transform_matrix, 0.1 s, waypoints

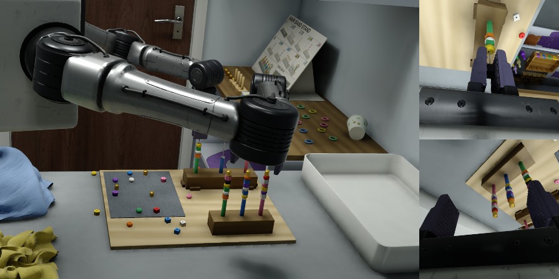R 489 -200 245, 0 0 -100, -70 71 0, 94. L 491 126 176, 0 0 -100, 18 98 0, 10. Base. Camera -179 -1295 831, 41 82 -39, 91 -40 11
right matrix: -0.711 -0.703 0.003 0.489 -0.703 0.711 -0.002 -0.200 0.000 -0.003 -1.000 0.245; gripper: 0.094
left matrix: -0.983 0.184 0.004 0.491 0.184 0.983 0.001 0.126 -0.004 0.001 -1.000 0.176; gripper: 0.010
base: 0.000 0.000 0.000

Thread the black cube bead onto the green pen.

right matrix: -0.711 -0.703 0.005 0.491 -0.703 0.711 -0.002 -0.199 -0.002 -0.005 -1.000 0.247
left matrix: -0.982 0.189 0.003 0.493 0.189 0.982 -0.004 0.127 -0.004 -0.003 -1.000 0.197; gripper: 0.008
